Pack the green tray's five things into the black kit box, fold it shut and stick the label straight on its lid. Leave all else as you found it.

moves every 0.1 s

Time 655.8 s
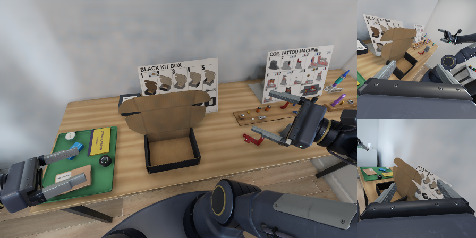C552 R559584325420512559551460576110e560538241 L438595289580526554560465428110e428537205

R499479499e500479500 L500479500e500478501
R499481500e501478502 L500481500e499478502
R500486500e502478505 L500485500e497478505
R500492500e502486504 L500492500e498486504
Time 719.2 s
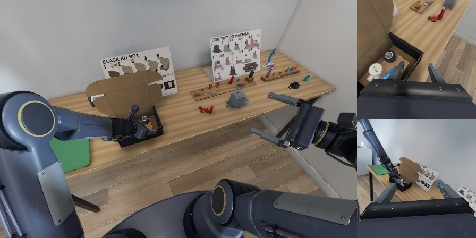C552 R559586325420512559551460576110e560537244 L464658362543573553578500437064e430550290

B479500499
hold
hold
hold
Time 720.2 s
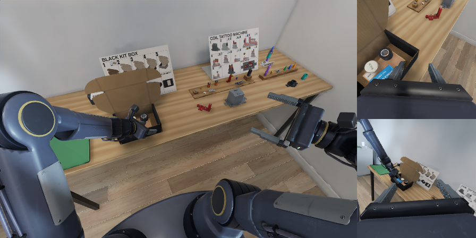C552 R559586324420512559551460576110e561537241 L465658362543573553578500437064e432551287

L498496503501501498500
L497493507503503496500e487504501
L494489510504505494500e478507501
L490485513505506492500e474508500
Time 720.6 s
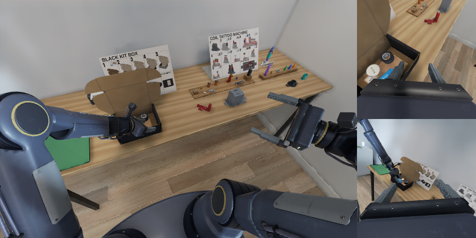C552 R559586324420512559551460576110e561537241 L463655365549569553575498434064e427552287

L484481514506507491500e469510499
L478480513507507491500e465512497
L470478511508508491500e461513494
L462478507508509492500e459515491
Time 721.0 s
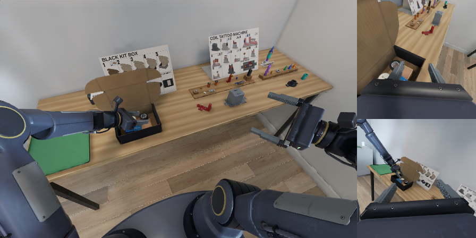C552 R559586324420512559551460576110e561537241 L455647371563557553567496426064e413557286

L455479501507509493500e458515487
L448481496506508495500e459516483
L444484490505507497500e462515481
L441488485503506499500e464515478
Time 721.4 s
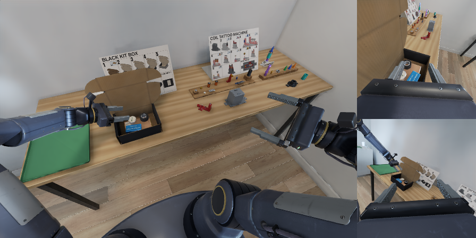C552 R559586324420512559551460576110e561537241 L434640370573547550558498418064e396563279

L441491480502505500500e467514477
L444495478501504501500e472513478
L449497477500503502500e477510479
L458498478499502502500e482509482
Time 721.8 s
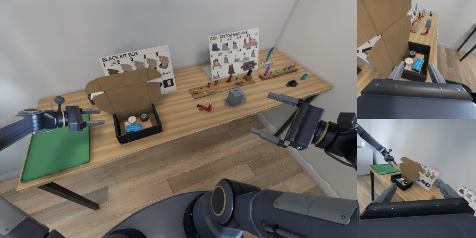C552 R559586324420512559551460576110e561537242 L410638361575548546553500415064e384568270

L468499482499501502500e488506486
L478499487e492504490
L489499492e496502495
Le499501499
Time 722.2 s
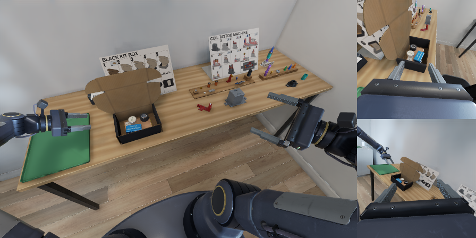C552 R559586325420512559551460576110e561537242 L399637355574550545552500415064e381570265

hold
hold
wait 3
L502499500
hold
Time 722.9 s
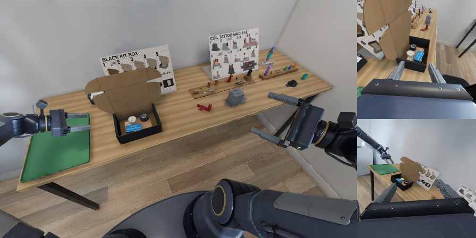C552 R559586324420512559551460576110e561537242 L400637355574550545552500415064e381570265

hold
L501499499
hold
R500500500500500500460 L500499500500501501475
R488506511495500496460 L496499509501502502500
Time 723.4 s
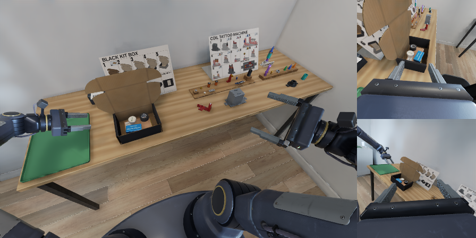C552 R559586325420513559551460576110e561537242 L400637356574550544551501414064e381570266

R472513526490500490460 L491499520502504504500
R462515533486499487500 L488499528502504504500
R459513533486499486460 L488499531501503503500
R459509532487498486460 L491499531
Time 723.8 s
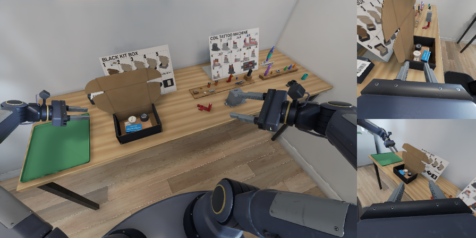C552 R543592339424538553542467584059e559536242 L395637368574553541546504412039e382577275

R458506532488497486500 L494499531500499499500
R459506535488496487500 L495500532499497497500
R462506537490496489500 L496500531498495496500
R466509541491495490500 L498500521498496497500
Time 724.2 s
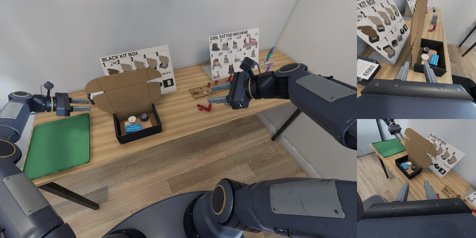C552 R526595354430559540531475592040e563534254 L393637381574551543550500414039e385589287

R469511543492494492500 L500499508
R472514544493494494500
R475517545495493495500
R478520545496493497500
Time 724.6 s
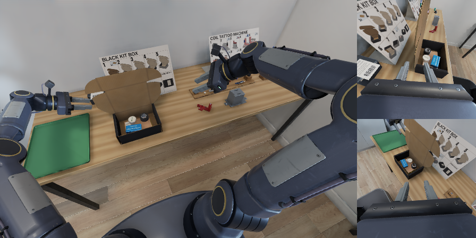C552 R515602373432569526519482596040e566535280 L393637382574551544551500414039e386591289

R479523546496493498500
R480525545496493499500
R481527544496493500500
R481529543497493502500
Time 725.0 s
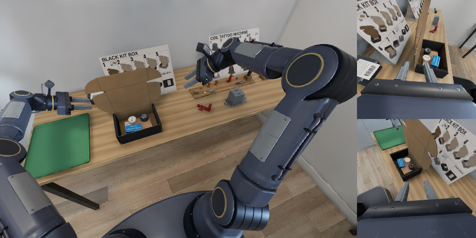C552 R506613391431571514509488599040e564543307 L393637382574551544551500414039e386591288

R480530541497492503500
R478531539497491504500
R477532537496491506500
R474533532496491508500
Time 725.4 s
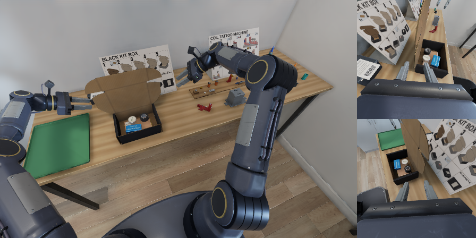C552 R497626408425566500496494600040e558561331 L393637382574551544551500414039e386591288

R470533528496491510500
R463526518495490512500
R457521508495490514500
R469511501497493510500
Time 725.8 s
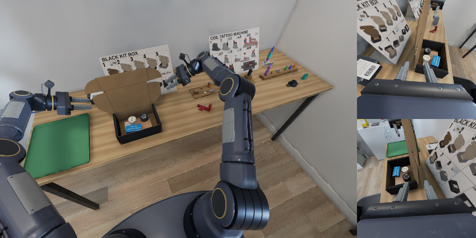C552 R481637414416552485482500598040e548587347 L393637381574551544551500414039e386591288

R487503499
R499498499500500501500
hold
hold
hold
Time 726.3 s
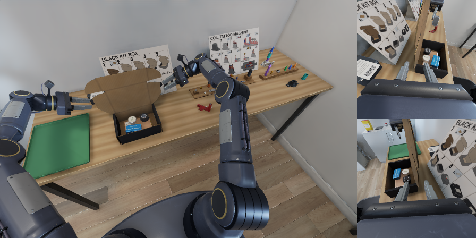C552 R480637415415550483481500598040e546591349 L393637381574551544551500414039e386591288

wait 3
R501499498
R501498497
R501498497
hold
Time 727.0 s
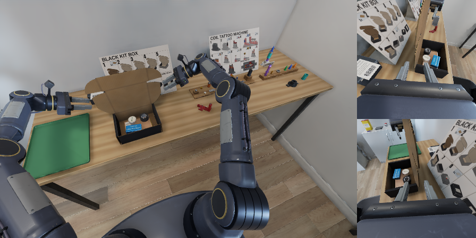C552 R480637414415550484481500598040e546591349 L393637381574551544551500414039e386591288

hold
R489500496 L511501504
R477501493 L521501510
R471500492 L527500514
